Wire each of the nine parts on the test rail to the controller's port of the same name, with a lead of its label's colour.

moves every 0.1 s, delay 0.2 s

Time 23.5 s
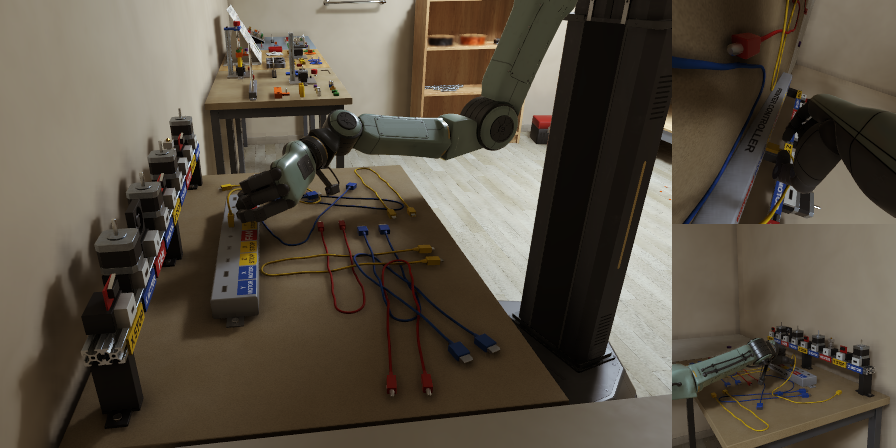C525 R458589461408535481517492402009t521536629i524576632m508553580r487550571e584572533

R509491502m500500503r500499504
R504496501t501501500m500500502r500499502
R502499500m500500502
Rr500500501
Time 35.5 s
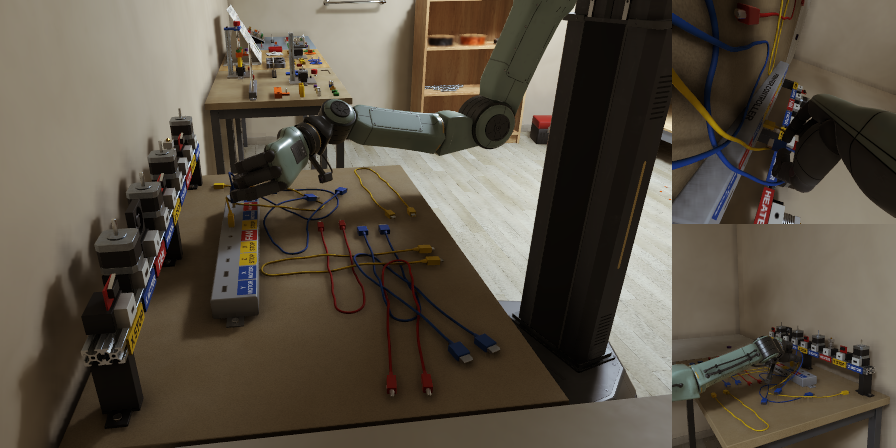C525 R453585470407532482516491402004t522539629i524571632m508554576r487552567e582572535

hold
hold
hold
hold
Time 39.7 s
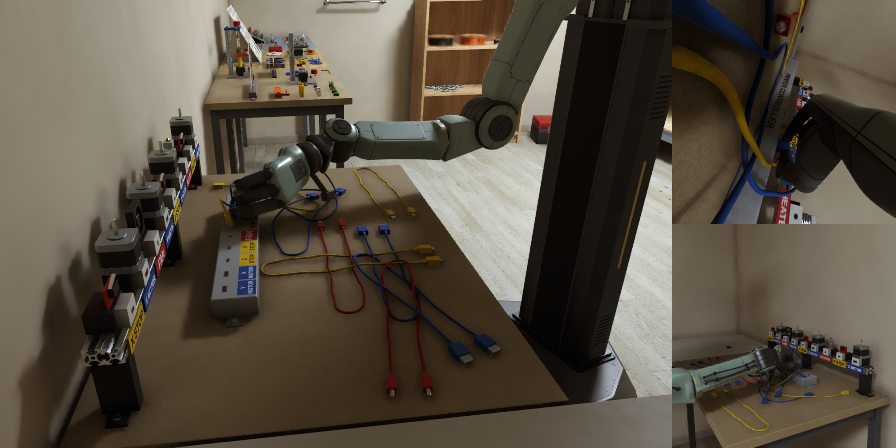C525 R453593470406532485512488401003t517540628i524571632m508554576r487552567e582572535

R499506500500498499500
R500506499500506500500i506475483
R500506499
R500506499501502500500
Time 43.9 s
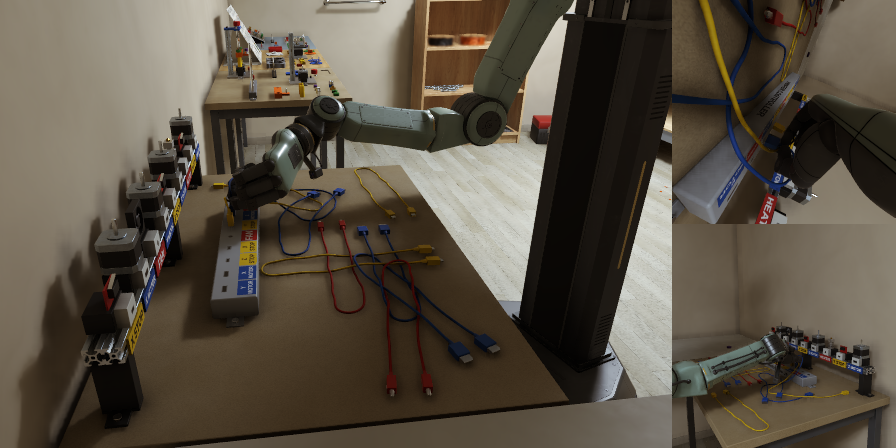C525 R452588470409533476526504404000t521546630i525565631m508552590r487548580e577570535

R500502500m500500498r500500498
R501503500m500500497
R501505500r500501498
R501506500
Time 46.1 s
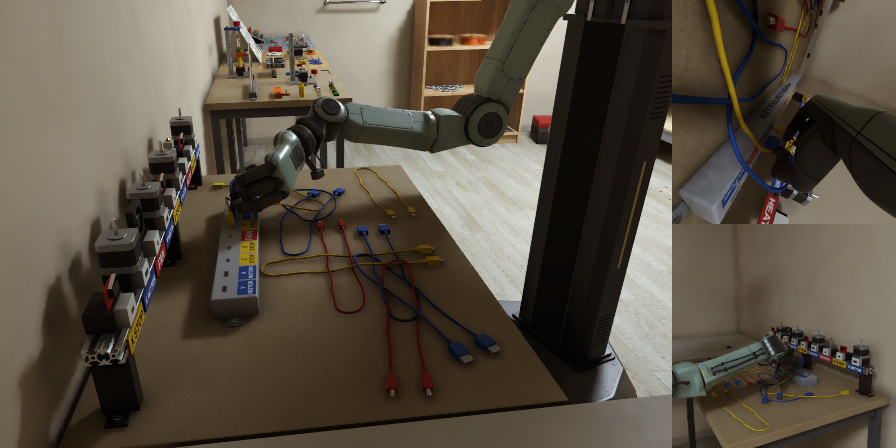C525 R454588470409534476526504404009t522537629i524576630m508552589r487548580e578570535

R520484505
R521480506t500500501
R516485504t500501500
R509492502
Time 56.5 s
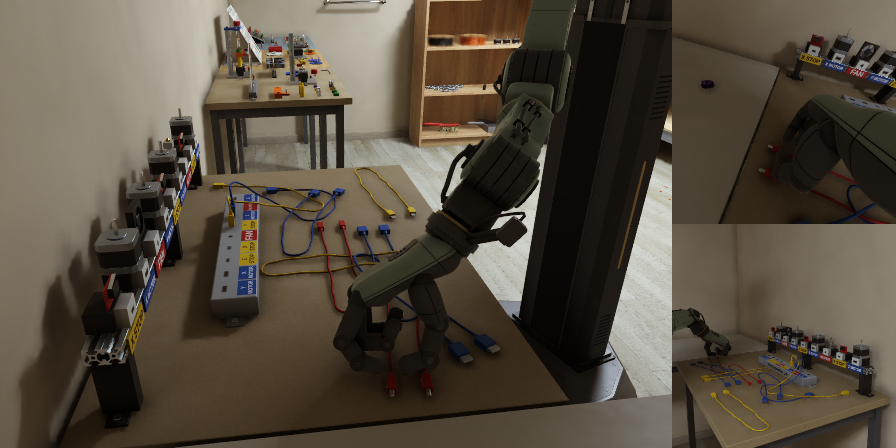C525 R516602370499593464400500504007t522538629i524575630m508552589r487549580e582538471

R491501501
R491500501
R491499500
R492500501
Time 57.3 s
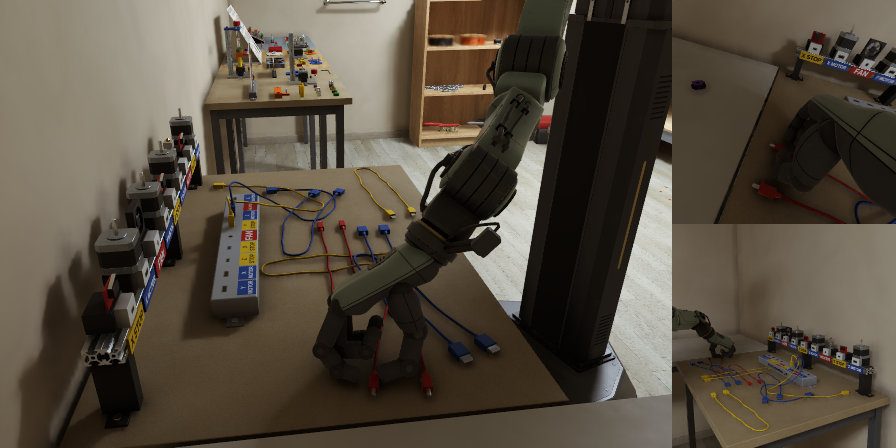C525 R510604371499593464400500504007t522538629i524575630m508552589r487549580e579533469

R501502501t500504500i500495500
Rt500503500i500495500
Rt501501498i501497498r500500499
Rt501510494i502490494m500500498r500500497
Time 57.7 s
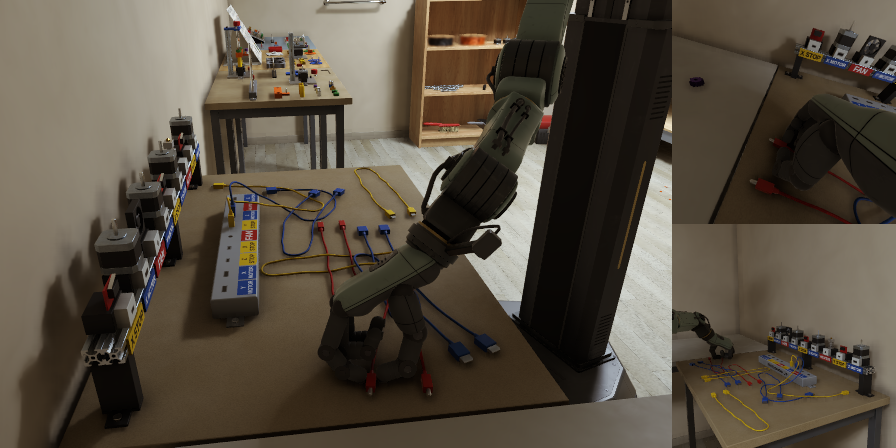C525 R511605372499593464400500504001t522542629i524570631m508552589r487549580e579535471

Rt503518489i504484489m500500496r500500496
Rt502513494i503488493r500500496
Rt501510496i502490495m500500496r500500497
Rt501509497i501491496m500500496r500500497
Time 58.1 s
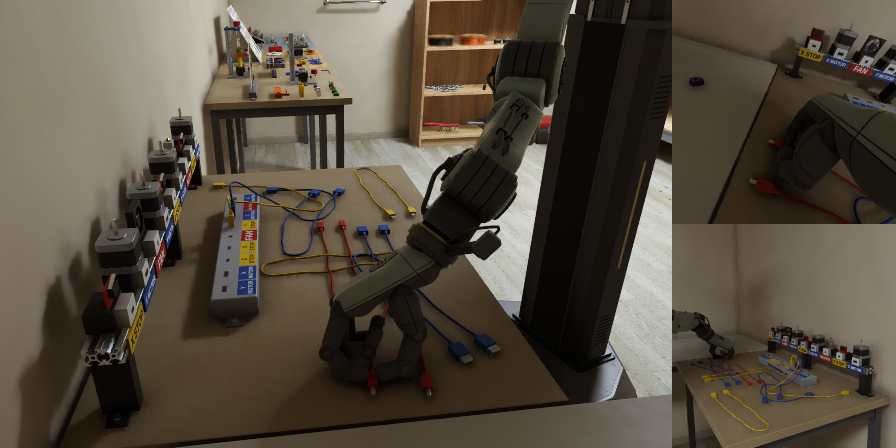C525 R511605372499593464400500504000t522543627i525568630m508553587r487549577e579535471

Rm500500496r500500497
Rt502509496m500500496r500501497
Rm500500496r500501497
hold
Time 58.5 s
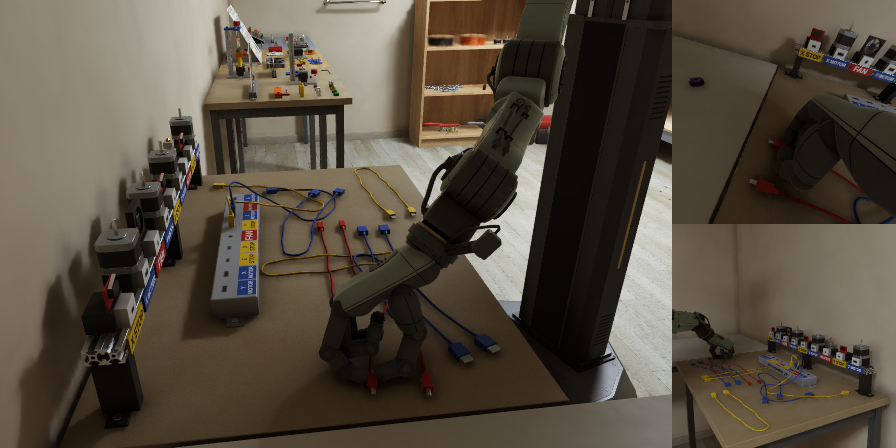C525 R511605372499593464400500504000t522543628i524568631m508553582r487549573e579535471

Ri502490495m500501497r500501497
hold
R500499501
R498494502501499501500t502508496i501492495r500501499
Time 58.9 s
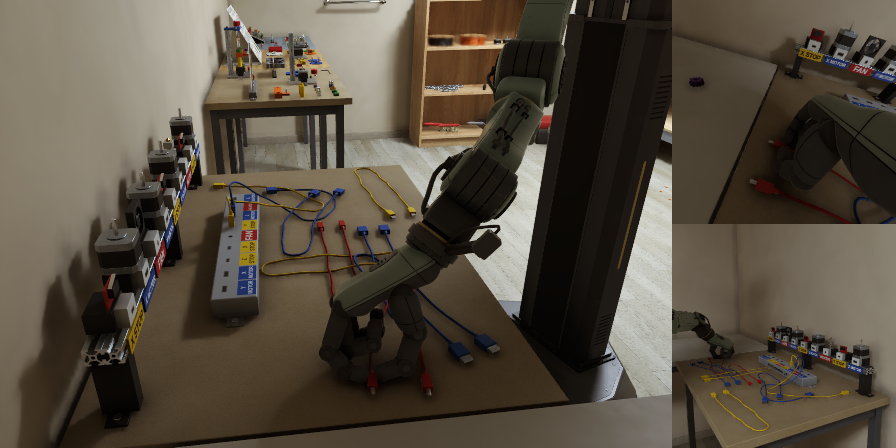C525 R511605372499593464400500504000t522543628i524568631m508553577r487550570e579535471

R496488505503497502500t502507497
R492482513505494505500i501493496
R488479522508491508500t502506497
R485479529510488510500t502507497i502492496
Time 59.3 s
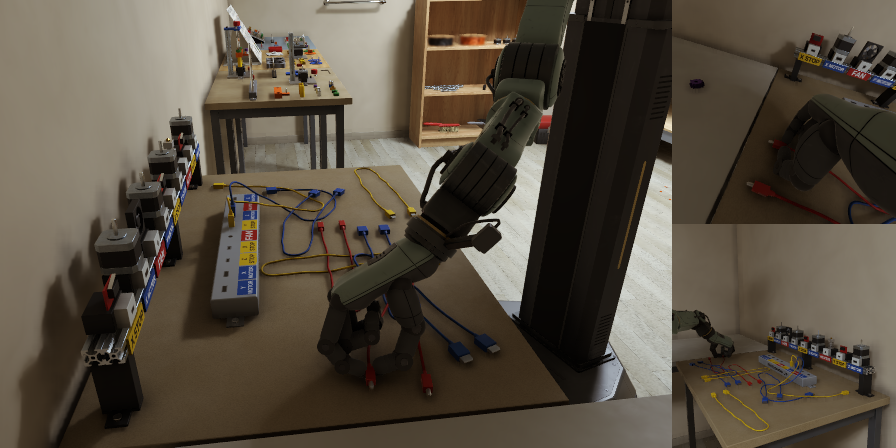C525 R510602373498594466400499502000t522543628i524568631m508554576r487551568e579536472

R484481534511486511500t502509496i502491495
R484484538511485512500t502511495i502489494
R483485541511483513500t502513494i502488493
R482486544511482514500t502514493i502486492
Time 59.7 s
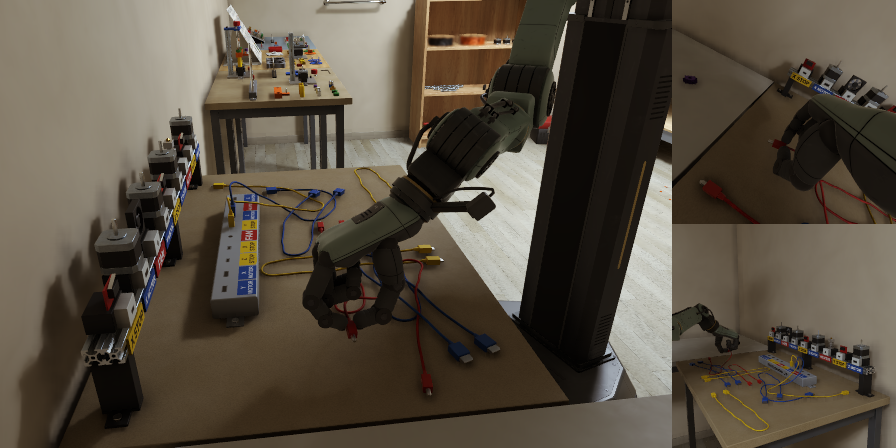C525 R504594385489597478402485484000t522543628i525568631m508554576r487551568e580548482

R481488546510481516500t502515492i503486491
R481491546510480516500
R482493545510481516500
R483495542509482516500
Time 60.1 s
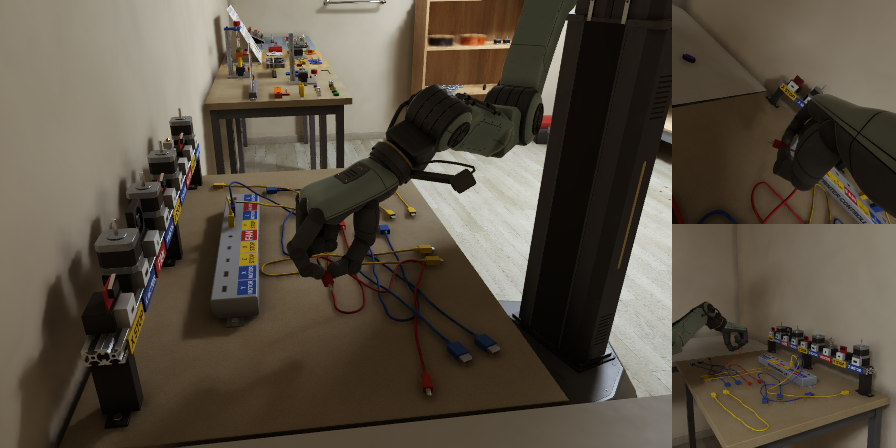C525 R495587404472595488416470455000t522543628i524568631m508554576r487551568e582560498

R484497540509483515500
R485498538509485513500
R485498537509486513500
R486499536509487513500
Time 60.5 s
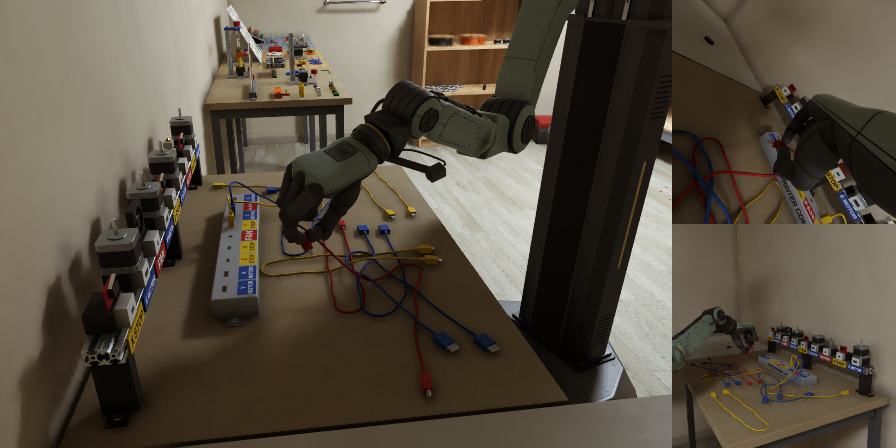C525 R487584423453588491441461430000t522543628i525568631m508554576r487551568e585568513

R486499536509487512500
R486499535509487512500t502516492i503485491
R486499535508488512500
R485499535508488512500
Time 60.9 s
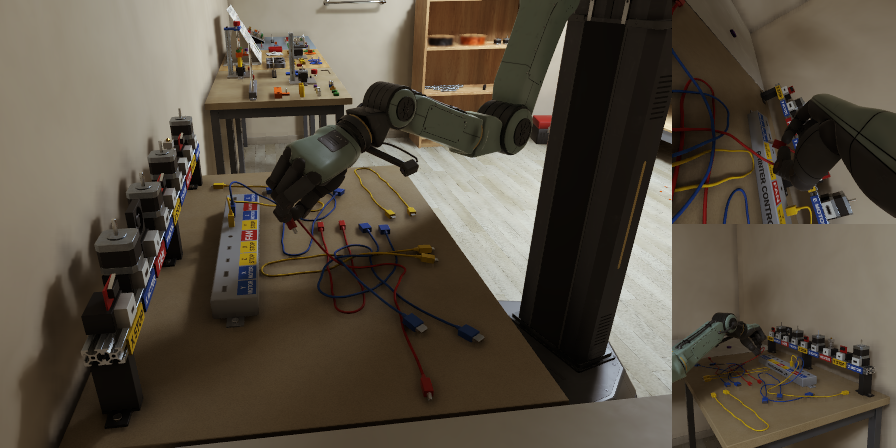C525 R480583439439578491465462415000t522543628i525568631m508554576r487551568e587572524

R485499535508489513500
R484499534508489514500
R482500534508489514500t502514493i503486492
R480500533508489514500t502510496i502490495m500501499r500501499
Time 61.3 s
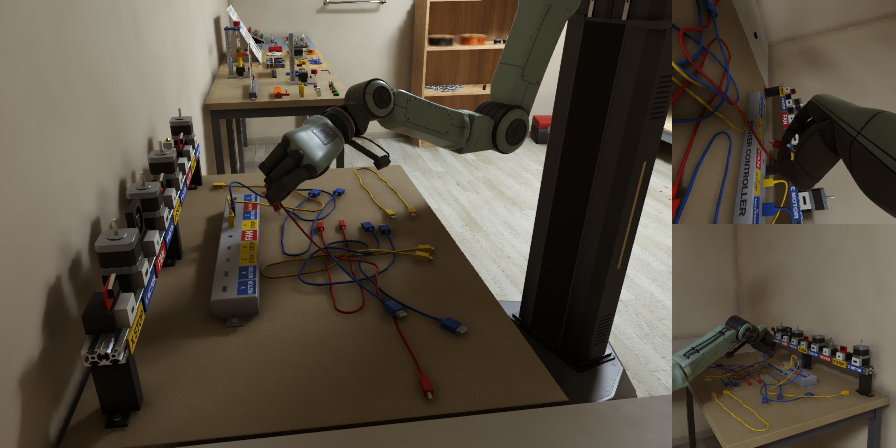C525 R473582455427567487488468406000t522543628i524568631m508554576r487551568e588573531

R479501532508490515500t501507497i501492496
R478502532508490515500
R477504531508491515500
R476506526507493514500
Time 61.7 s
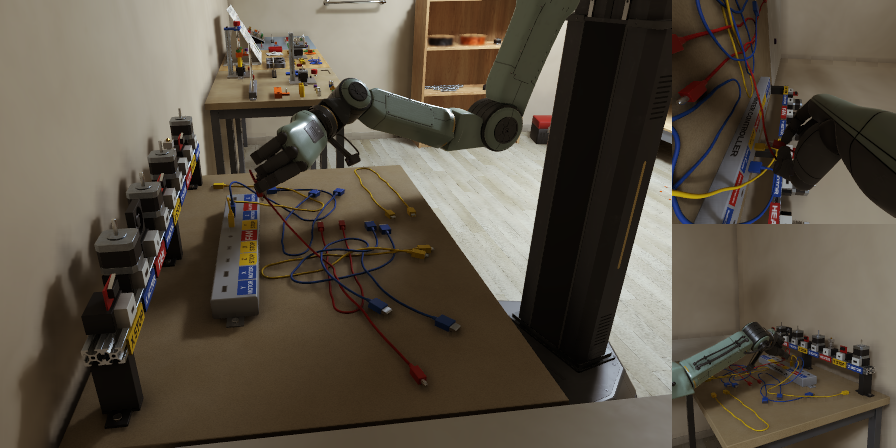C525 R464581469416551480510479403000t522543628i525568631m508554575r487552567e586573536

R479512516505495509500
R485513507503498504500
R492510502501499502500
R497506501
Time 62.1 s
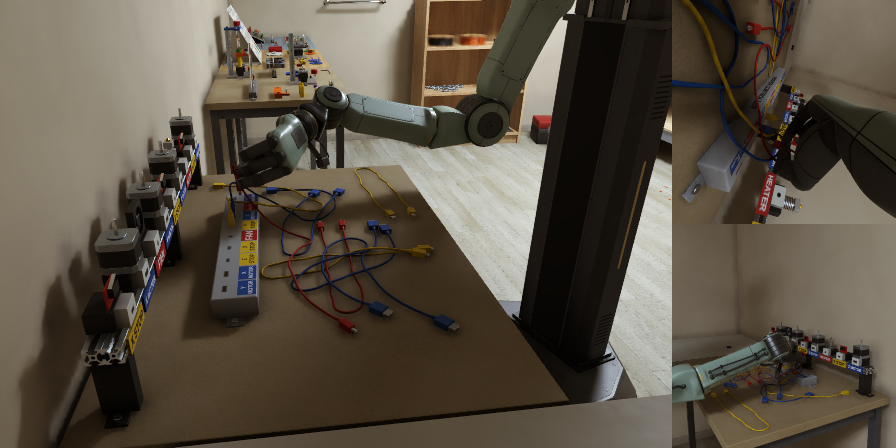C525 R453584480410536474524491403000t522543628i524568631m508555575r487552567e579571539

hold
hold
R500500499
hold
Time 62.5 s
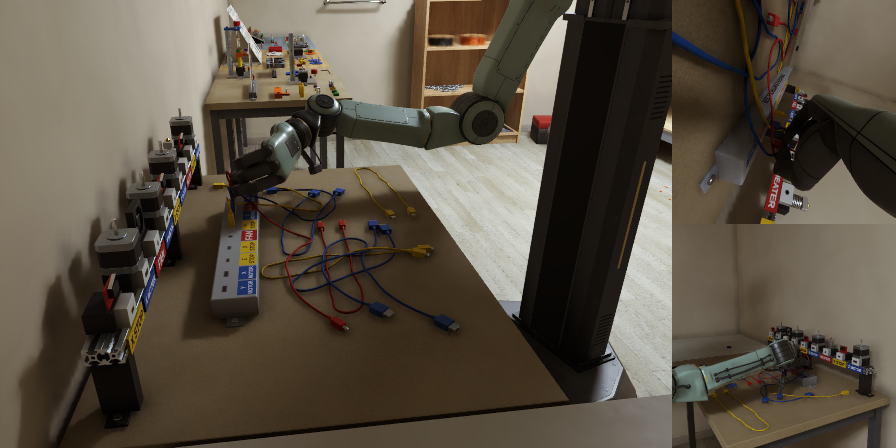C525 R451586480410535474525492404000t522543628i524568631m508555575r487552567e577570539

hold
hold
R500501500501500497500
R500502500502501494500
R500502500503501493500
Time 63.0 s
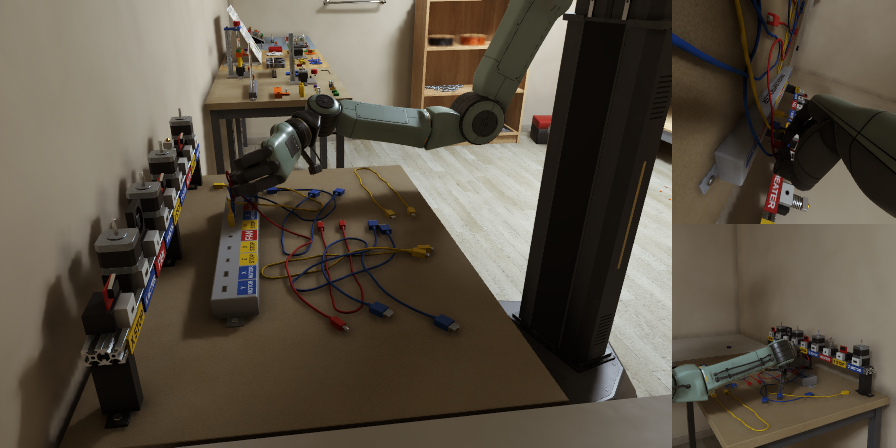C525 R451587480410535474525492403000t522543628i524568631m508555575r487552567e577570539

R500503500503500493500
R500503501502500495500
R500503501
R500503500
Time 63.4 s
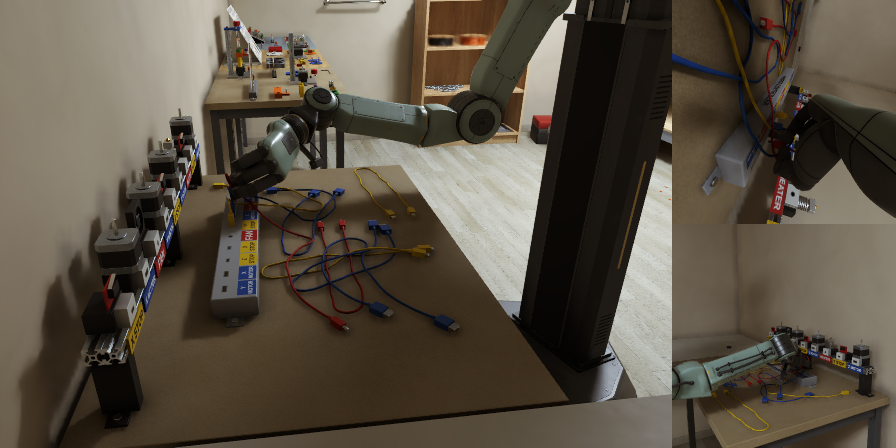C525 R451588480413544476524494403000t522543628i524568631m508555575r487552567e575569538

R500503500
R499502500
R499501499
R499501499
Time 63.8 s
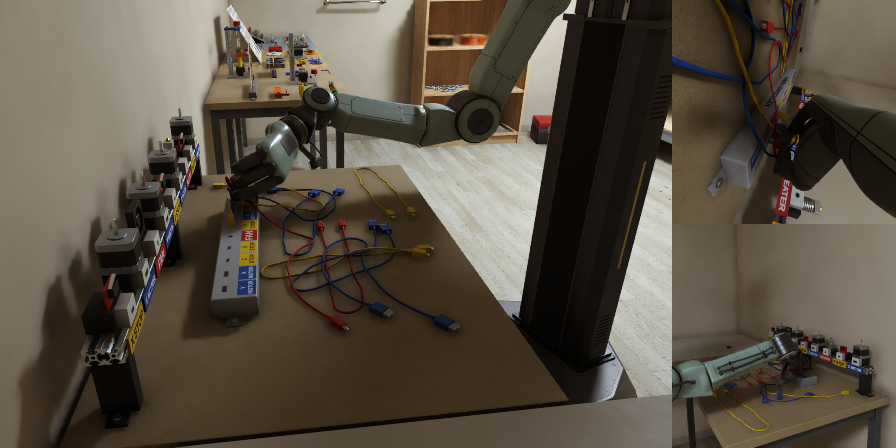C525 R451590480414546476524494403000t522543628i524568631m508555575r487552567e575569538

R499501499
R499502500
R500503500
R501504500t502508497i502491496r500499501
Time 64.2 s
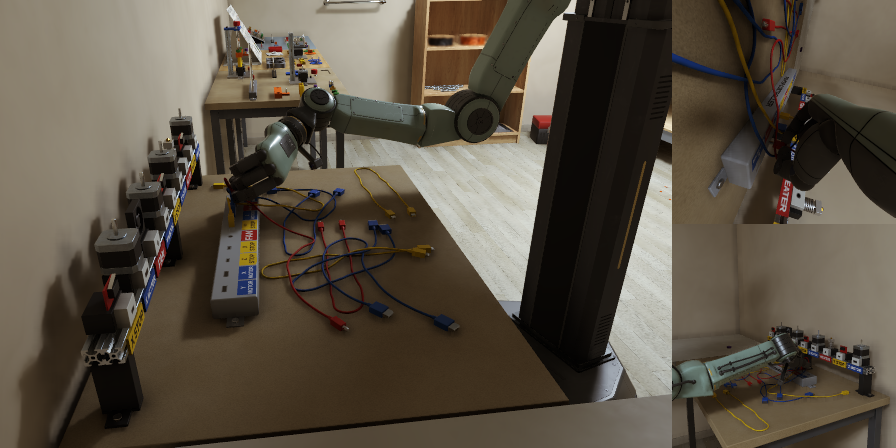C525 R451590480414546477523494403000t521543628i524568631m508555575r487552567e574569538

R501505500t502510496i502490495
R500505500500500500500t502511495i502488494
Rt503513494i502487492
Rt504514493i503485491
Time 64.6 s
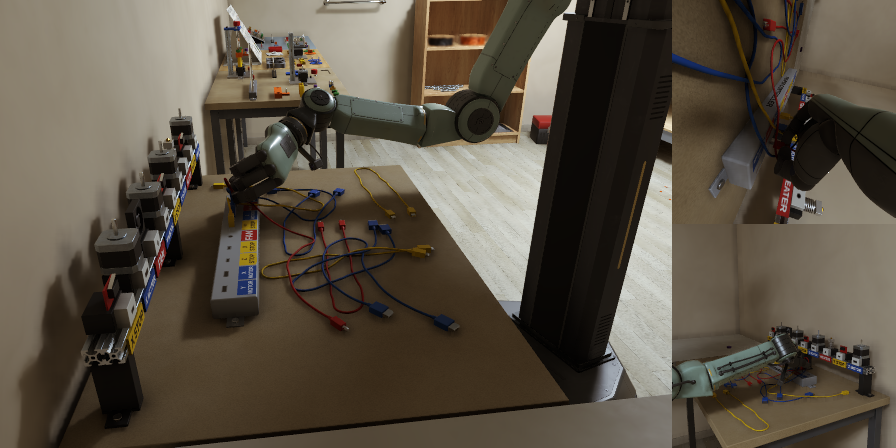C525 R451590480414546477523494403000t521543628i525568631m508555575r487552567e574569538

Rt504516492i503484490
hold
hold
R500505500t504518490i500482488
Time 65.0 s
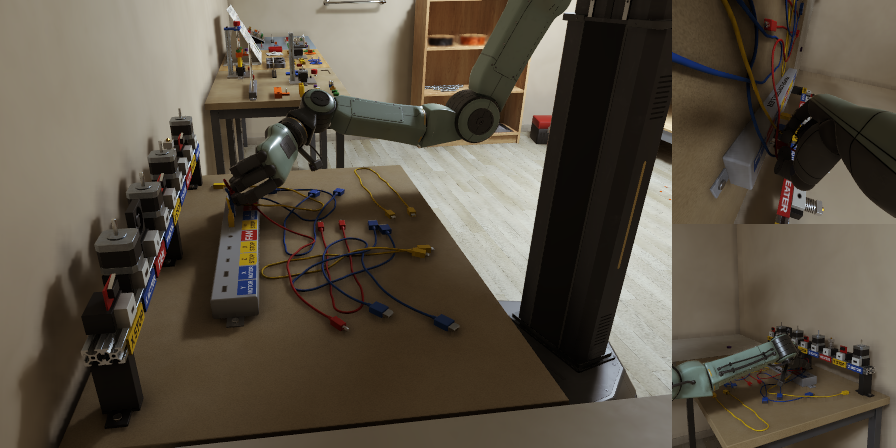C525 R451590480414546476523494403000t521544628i528568631m508555575r487551568e574569538

R500507501t504521488i501479486
R500508501t505522487i502478485
R500508501
R500508501i505477484
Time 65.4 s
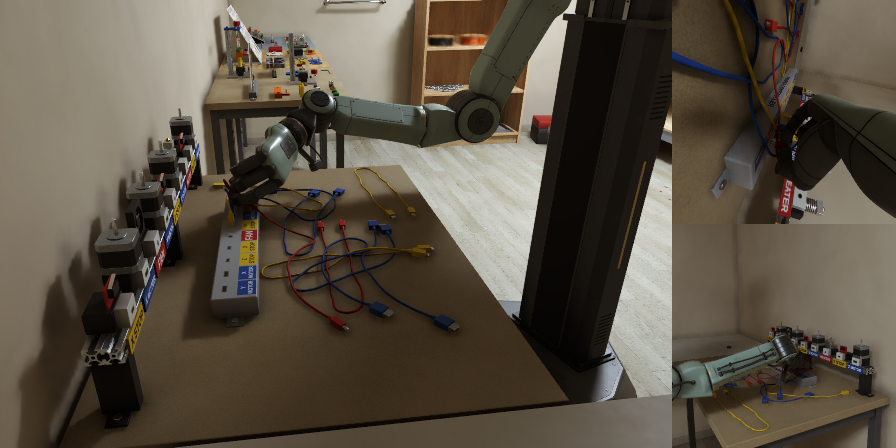C525 R451591480414546476523494403000t520544628i525568631m508555575r487551568e575569538

R500509501
hold
hold
R500510501
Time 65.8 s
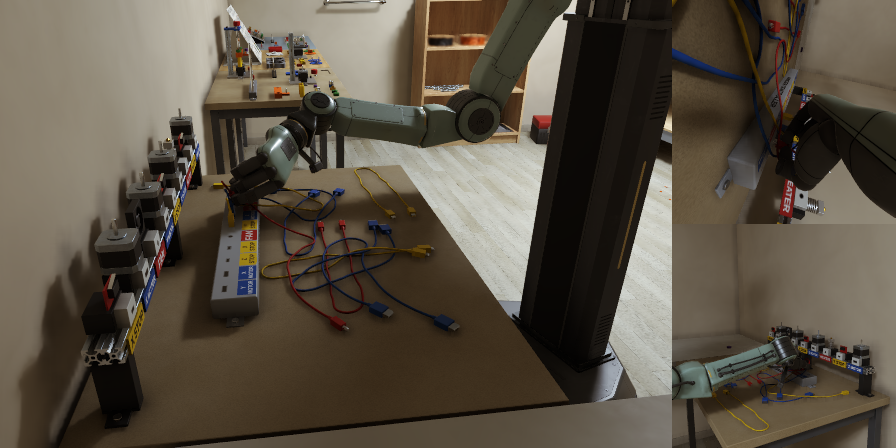C525 R451591480414545476524494403000t519544628i524568632m508555575r487551568e575569538

R500511502
R500511502
R499505500
R500503500
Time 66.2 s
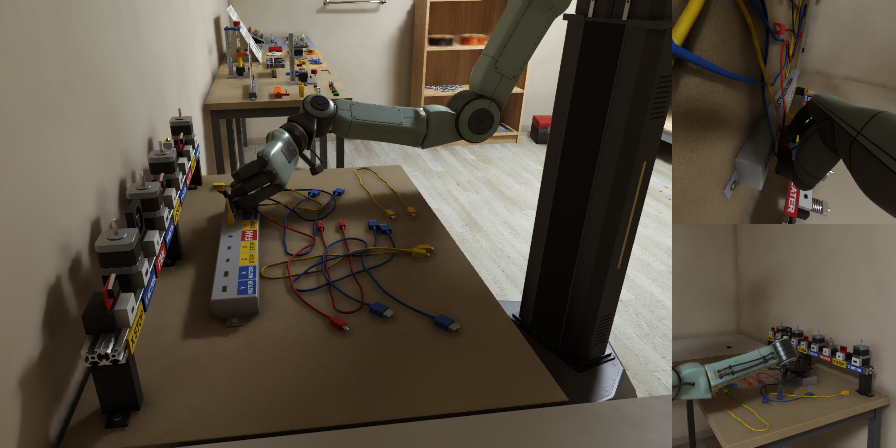C525 R451594481414546476523494403000t520544628i525568632m508555575r487551568e575569539

hold
hold
hold
hold
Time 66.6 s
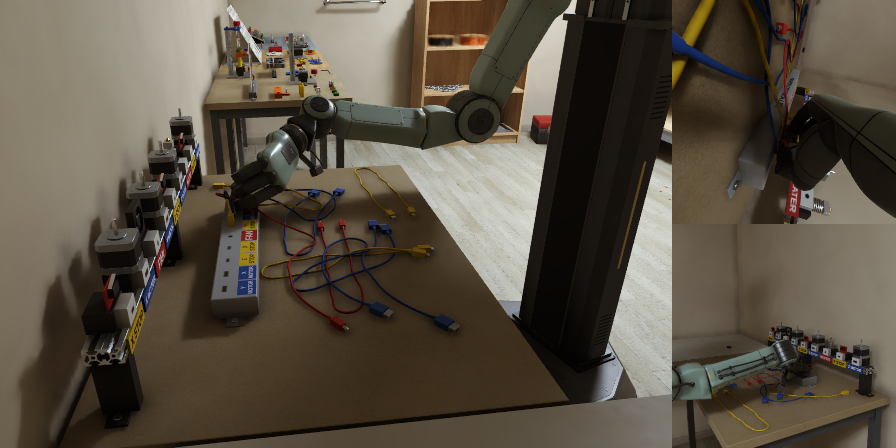C525 R451594481414546476523494403000t520544628i525568632m508555575r487551568e575569539

hold
hold
hold
hold
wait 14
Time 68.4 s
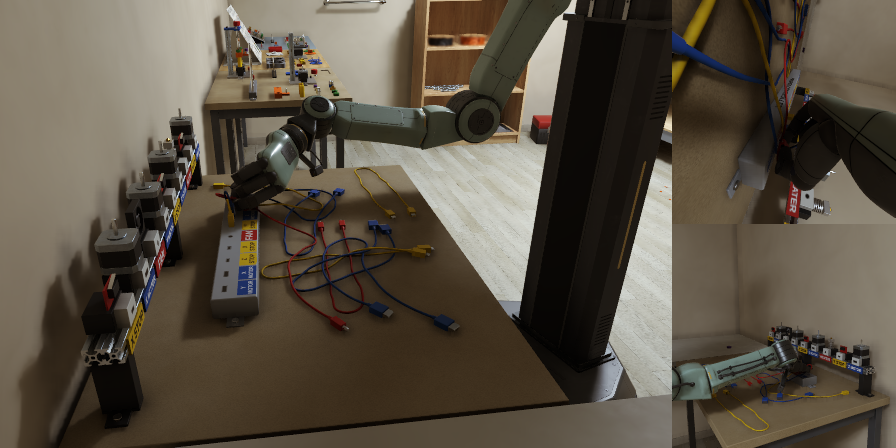C525 R451594481414546476523494403000t520544628i525568632m508555575r487551568e575569539

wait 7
R500502500
hold
hold
hold
hold
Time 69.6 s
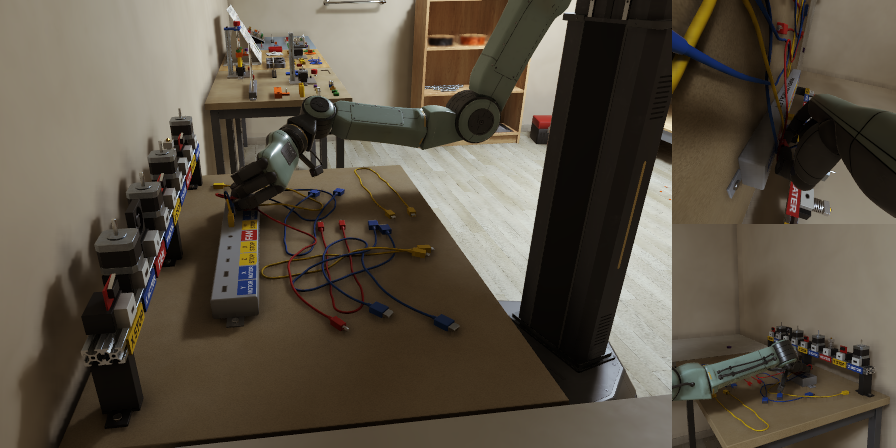C525 R451594481414546477523494403000t520544628i525568632m508555575r487551568e575569539

hold
hold
hold
hold
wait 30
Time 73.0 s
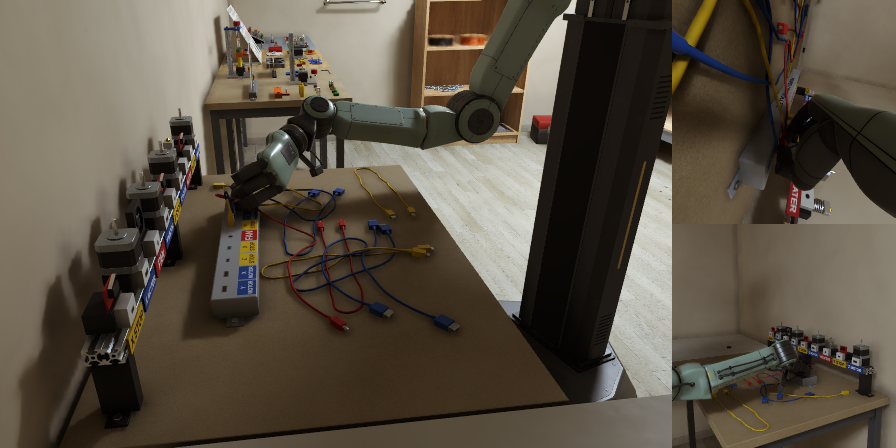C525 R451594481414546477523494403000t520544628i525568632m508555575r487551568e575569539

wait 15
R500498500
R500493500
R502487500t505521488i504478486
R505481501t504517491i503482489m500500499r500501499
R508477502t503513494i502486492m500500498r499501498
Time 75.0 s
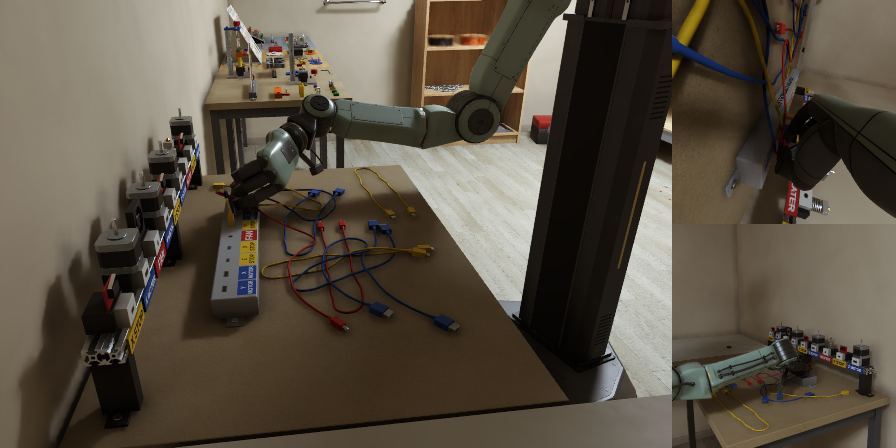C525 R451593481414546477523494403000t520544628i525568632m508555575r487551568e575569539

R510475503t503511495i501488493m500500499
R509479503r499500500
R507485502m500500501r500500501
R504492501
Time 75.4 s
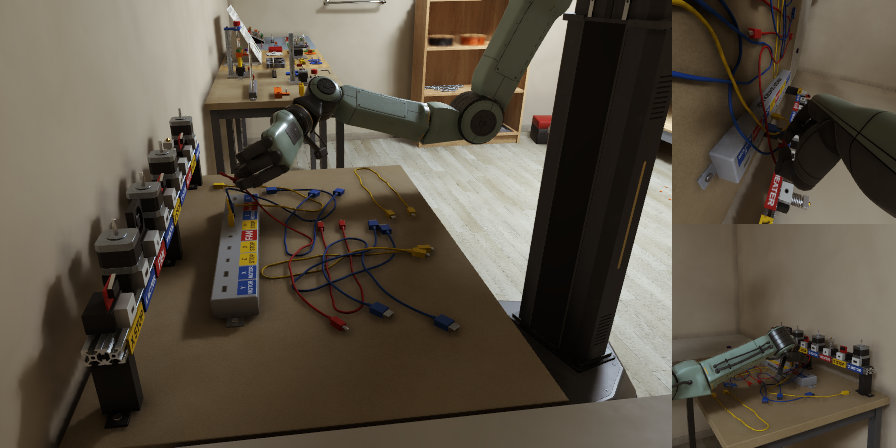C525 R454583482414546477523494403000t520544629i524568632m508555574r486552566e577570539

Rm500500501
hold
hold
hold
R506499501
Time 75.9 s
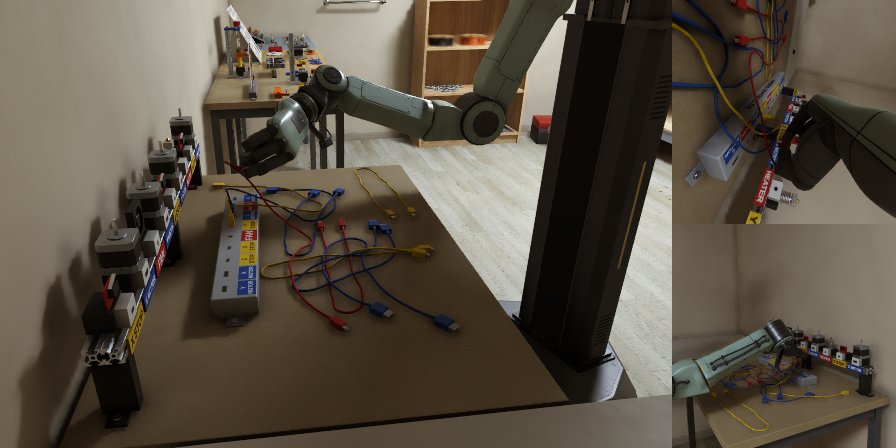C525 R456579483414546477523494403000t520543629i524568632m508555575r486552567e578571539

R513498503
R522498505
R529498506500501500500
R535500508500507497500t503513494i503487492
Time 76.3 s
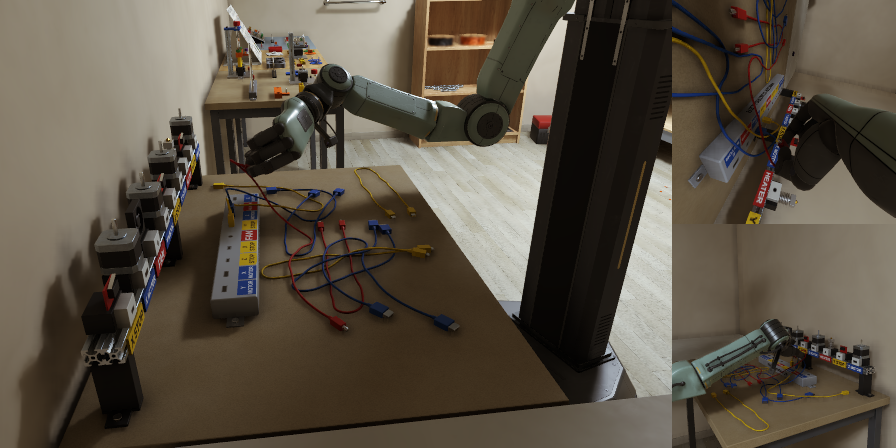C525 R460579484414546477523494403000t520543629i524568632m508555575r486552567e580572540

R536502508500513495500t503515492i503485490
R531503507500517495500t504517491i504483489
R526504507500520495500
R523505507500521494500t503513493i500486492
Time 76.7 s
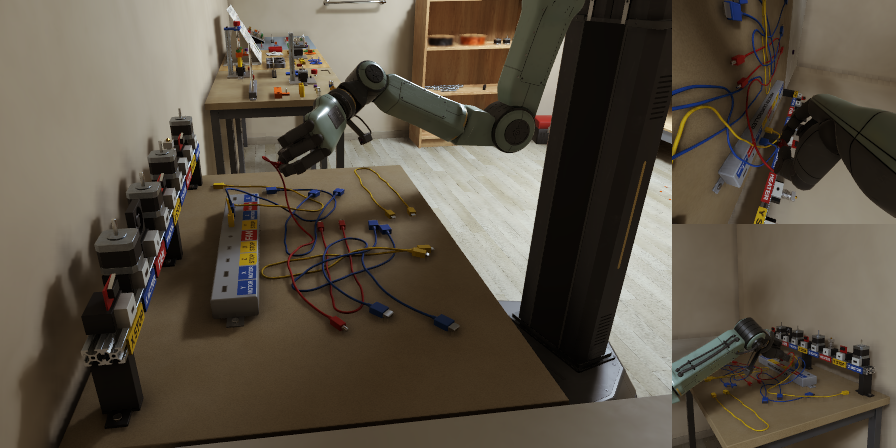C525 R475579488414550488510493401000t521544629i528568632m508555575r486552567e595576542

R522505506500520495500i503486492
R521505506500520495500t504515492i503484490
R521506507500520495500t503514493i501486491
R521508507500520495500t503515492i502484490
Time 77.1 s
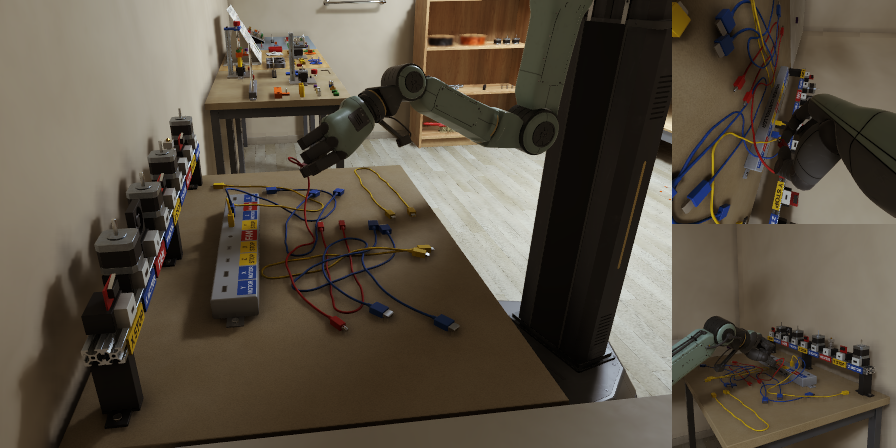C525 R486581492419557514478494403000t521544629i526568632m508555575r486552567e609578543

R521508507500520495500t504518491i503482489
R522510507500522495500t505520489i504480487
R524512508500524495500t505522487i504478485
R524516508500525496500t506523486i505477484
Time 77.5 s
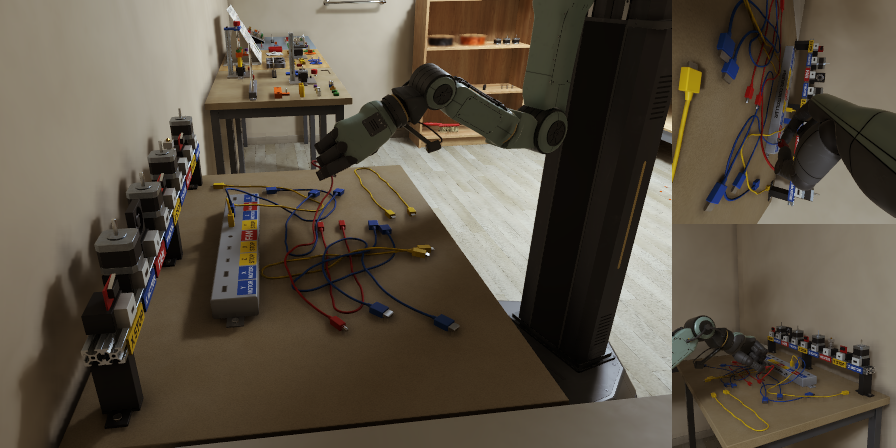C525 R496585496432563537450496414000t521544629i525568632m508555575r486552567e615578545

R521521507500522497500t506523486
R516526505500516497500
R508527503500509498500
R503525501
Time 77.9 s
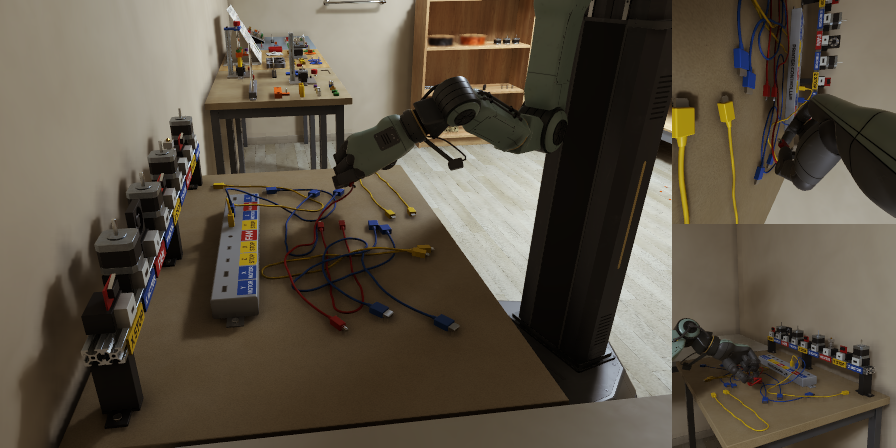C525 R506593500451566557424499435000t520544629i524568632m508555575r486552567e615578545

R501518500t506522487i505478485
R500510500t504515492i503484490
Rt501505497i501494497
R500501500t499500500i499500500
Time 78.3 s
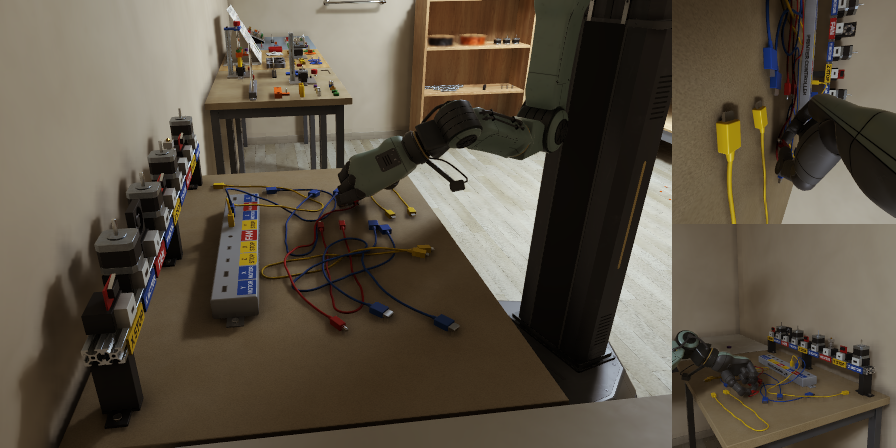C525 R508602501455567559420500439000t520544629i525568632m508555575r486552567e616578546

Rt499499500i498501500
Rt500499500i499501500
Rt500499500i499501500
Rt500497500i499503500
